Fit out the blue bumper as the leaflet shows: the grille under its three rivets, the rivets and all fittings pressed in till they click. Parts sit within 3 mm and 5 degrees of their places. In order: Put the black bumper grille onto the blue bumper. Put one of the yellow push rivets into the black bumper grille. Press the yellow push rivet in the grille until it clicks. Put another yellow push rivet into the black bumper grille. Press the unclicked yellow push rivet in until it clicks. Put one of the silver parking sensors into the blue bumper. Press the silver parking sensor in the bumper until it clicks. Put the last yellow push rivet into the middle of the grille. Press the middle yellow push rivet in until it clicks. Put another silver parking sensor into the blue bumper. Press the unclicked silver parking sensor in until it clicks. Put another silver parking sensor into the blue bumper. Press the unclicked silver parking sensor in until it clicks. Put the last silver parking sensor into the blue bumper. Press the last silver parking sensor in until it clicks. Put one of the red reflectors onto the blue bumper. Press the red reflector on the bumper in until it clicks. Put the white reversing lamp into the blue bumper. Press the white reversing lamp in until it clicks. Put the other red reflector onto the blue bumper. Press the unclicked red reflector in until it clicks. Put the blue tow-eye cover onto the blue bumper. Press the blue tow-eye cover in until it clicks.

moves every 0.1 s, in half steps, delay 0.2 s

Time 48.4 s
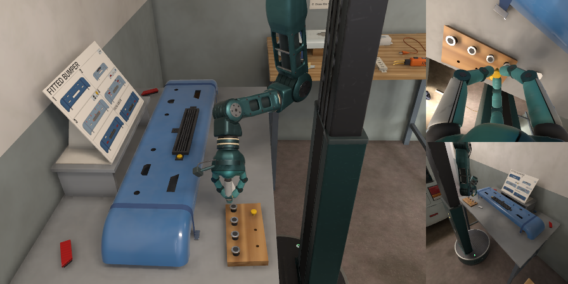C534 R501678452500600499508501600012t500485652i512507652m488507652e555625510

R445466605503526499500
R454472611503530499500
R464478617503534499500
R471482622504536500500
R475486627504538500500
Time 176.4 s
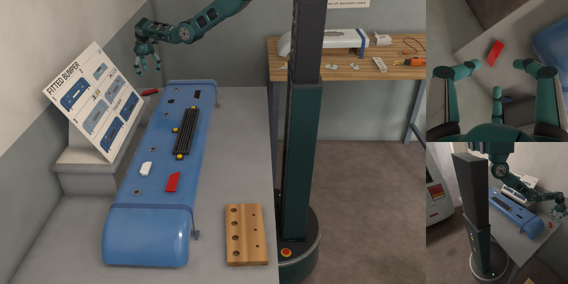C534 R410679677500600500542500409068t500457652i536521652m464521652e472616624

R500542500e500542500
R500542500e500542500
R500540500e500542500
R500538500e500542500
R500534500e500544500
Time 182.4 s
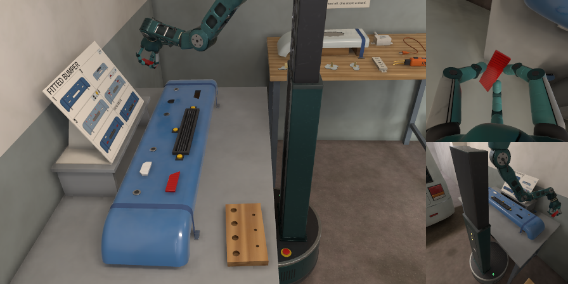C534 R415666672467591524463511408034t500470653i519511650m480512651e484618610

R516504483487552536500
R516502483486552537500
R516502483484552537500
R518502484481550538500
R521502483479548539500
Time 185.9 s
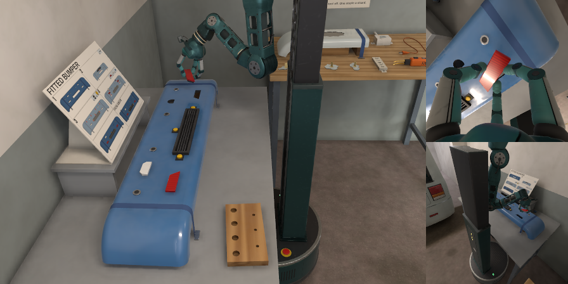C534 R469661620482598511597516521034t500470653i519511650m480512651e539634575

R514508484490520489500i497495499m505496498
R504502495495506496500i497495498m505496498
Ri497495498m505496498
R500500500i497495498m505496498
R501502498501502498500i497495498m505496498
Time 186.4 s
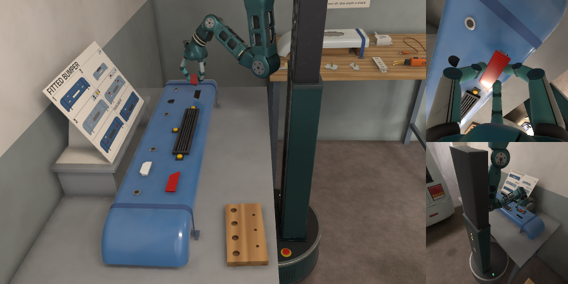C534 R474662615494600503600506499034t500470653i519511650m480512651e541634575

R506514492496508494500i497495498m505496498
R510526487493514491500i497495498m505496498
R508528491495512491500i497495498m505496498
R504522495i497495498m505496498
R501512498i497495498m505496498
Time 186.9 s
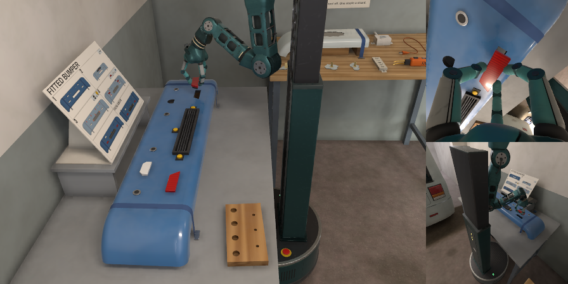C534 R476666613499600501600501492034t500470653i519511650m480512651e542634575

Ri497495498m505496498
Ri497495498m505496498
Ri497495498m504496498
Ri497495498m504496498
Ri497495498m504496498
Ri497495498m504496498
Ri497495498m504496498
Ri497495498m504496498
Ri497495498m504496498
R500502500i497495498m504496498
R502510501499502502500i497495498m504496498
R502520501499504502500i497495498m504496498
R502526501499504502500i497495498m504496498
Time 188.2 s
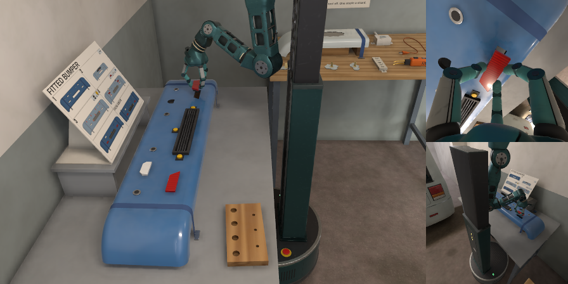C534 R476668613500600501600500491034t500470653i519511650m480512651e543633575

R502528501i497495498m504496498
R500522500i497495498m504496498
R500514500i497494498m504496498
R500508500i497494498m504496498
R500506500i497494498m504496498
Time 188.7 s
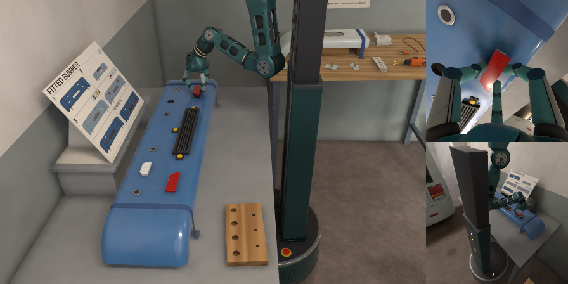C534 R476675613499600500599501489034t500470653i519511650m480512651e545633573

R500506500i497494498m504496498
R500506500i497494498m504496498
R500504500i497494498m504496498
Ri497494498m504496498
Ri497494498m504496498
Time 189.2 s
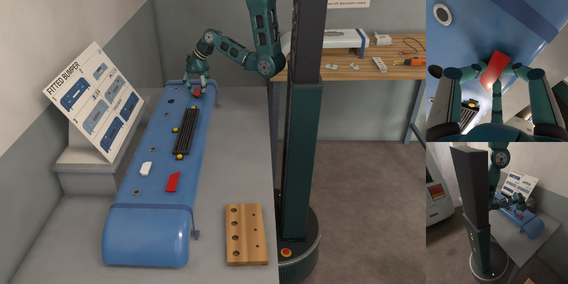C534 R476677613499600500599501489034t500470653i519511650m480512651e546633573

Ri497494498m504496498
Rt500509497i498496498m503497498
Rt500503499i499499499m501499499
Rt500499500i501500500m499500500
Rt500499500i501501500m499501500
Rt500499499i502501500m498501500
Rt500498499i503501500m497501500
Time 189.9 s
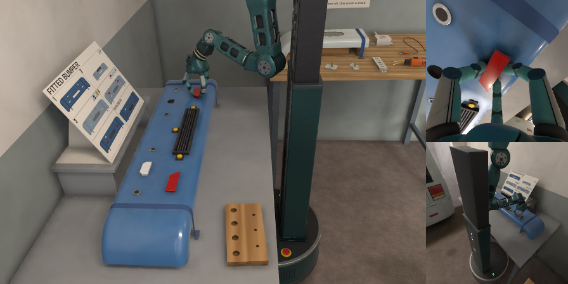C534 R476677613499600500599501489036t500468653i519511650m479512651e546633573

Rt500495500i507504501m493504501
Rt500492500i511506502m490506501
Rt500496500i510506502m491505501
Rm494503501
hold
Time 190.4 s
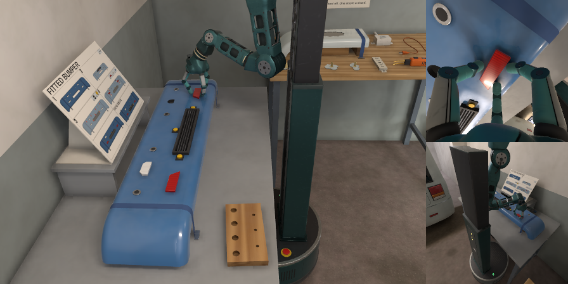C534 R476677613499600500599501489050t500462653i526515651m473516651e546633573

R500498500i502501500
R499494502
R498482504
R495472507502500501500
R486478518505500502500
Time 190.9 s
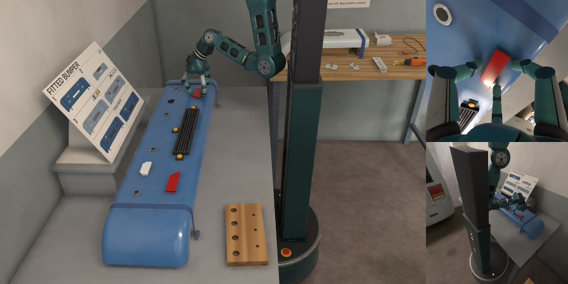C534 R476676613499600500599501489060t500461653i533519652m467519652e546633573

R478492530510500502500
R475500533510500502500
R476504531510500502500
R487508520
R495512507
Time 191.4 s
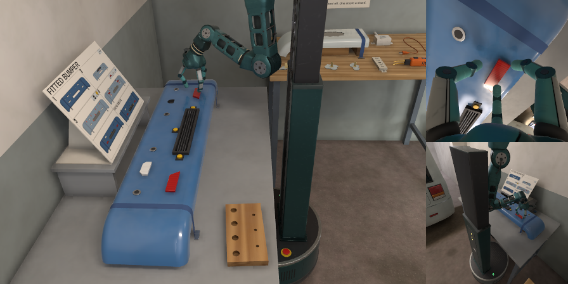C534 R472672619497600506599504489061t500461653i533519652m467519652e542634576

R500516500
R501520498
R500526500
R499528502m497502503
R498526504
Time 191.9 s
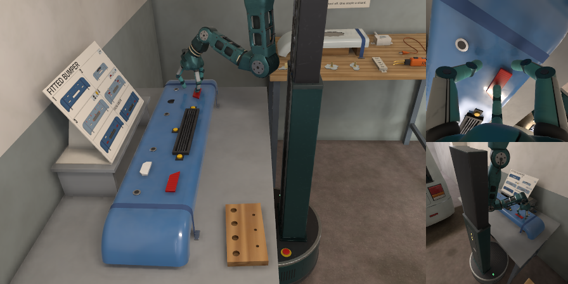C534 R470675621496600508599505489059t500461653i533519652m469518650e540634577

R498524505m495503505
R498524505504500500500m494504506
Rm493504507
R498522504i501501500m492505507
R498512504m491505507
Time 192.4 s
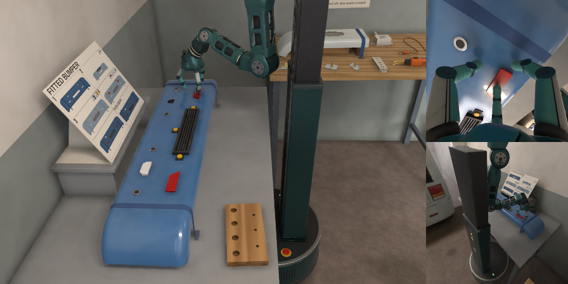C534 R470675621496600506599504489059t500461653i533519652m469518649e540634577

R496496505505500502500m490506507
R485474504510496511500
R469454502516492524500m491505503
R438450501522484540500m501500498
R410460502526478551500m505497496
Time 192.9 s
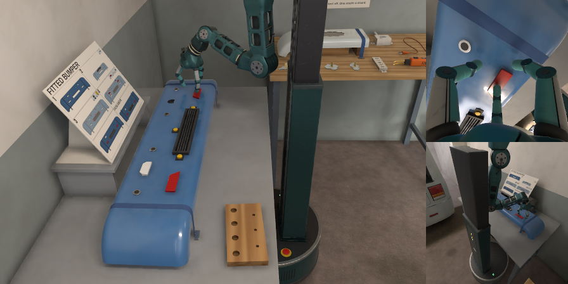C534 R468672622493599509599508491066t500461653i534520652m462522656e540634577

R395474505526476551500m506497497
R390486507522474545500m503498498
R379492506516474529500
R369492504511474516500
R366490503504470506500
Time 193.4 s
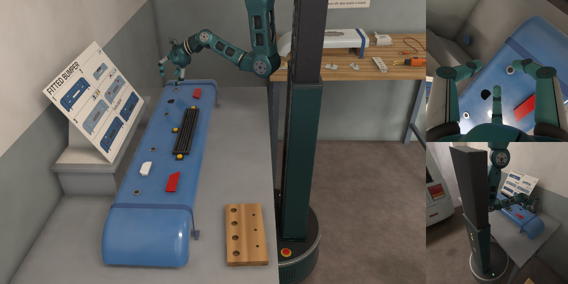C534 R443663623452585522587546515063t500461653i534520652m465520653e541634577

R369486504496466500500
R379482506483458495500
R395478511473456492500
R416478513471458496500
R436484511473464497500
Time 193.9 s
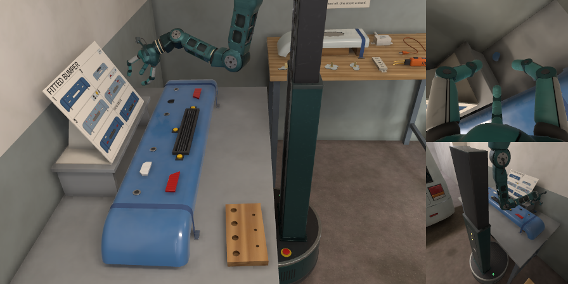C534 R408660623443582505577551539062t500461653i534520652m466520652e512633595

R457492509477474499500
R471496507480480500500
R483504504486486498500
R488506501490492498500
R493508501496496500500
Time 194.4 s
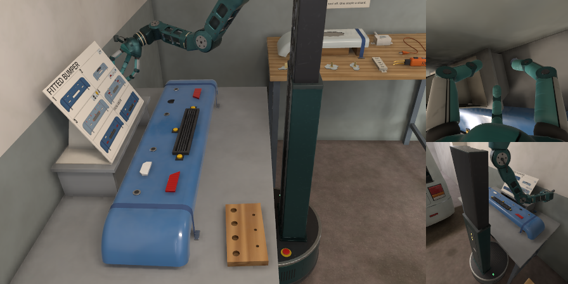C534 R392657624450581470565559548062t500461653i534520652m466520652e488619613

R497508501497498501500
hold
hold
hold
R500504500
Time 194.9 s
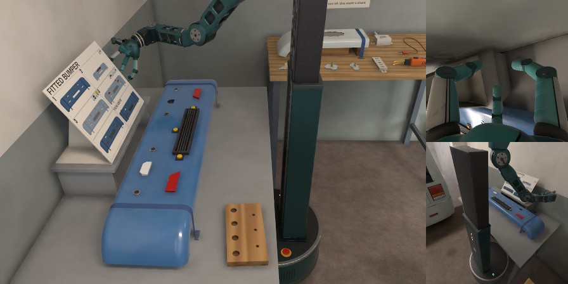C534 R391658624451579463564561547062t500461653i534520652m466520652e484614617

R500512500e500512500
R498524499e500526500
R500538500e500538500
R500548500e499540502
R500552500e497540501
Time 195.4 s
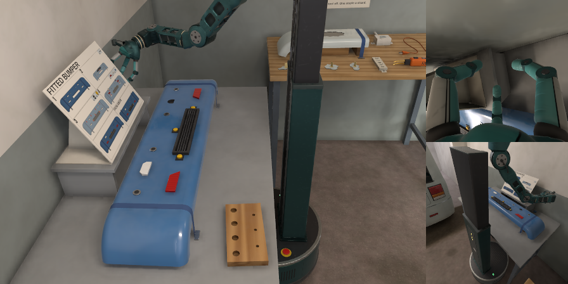C534 R391661624451579463564561547062t500461653i534520652m466520652e484617617

R500546500e499540502
R500540500e500540500
R500540500e500540500
R500540500e500540500
R500536500e500540500
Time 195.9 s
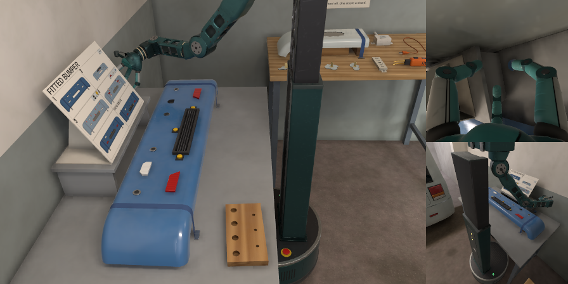C534 R391674624451579463564561547062t500461653i534520652m466520652e483628617

R500536500e500540500
R500540500e500540500
R500542500e500540500
R500540500e500540500
R500538500e500540500
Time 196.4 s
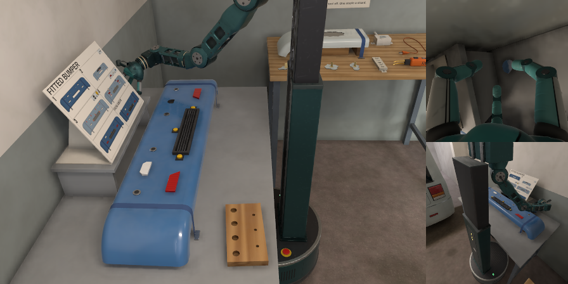C534 R391685624451579463564561547062t500461653i534520652m466520652e483639617

R500536500e501542498
R500528500e501544498
R500516500e501528498
R500504500
hold
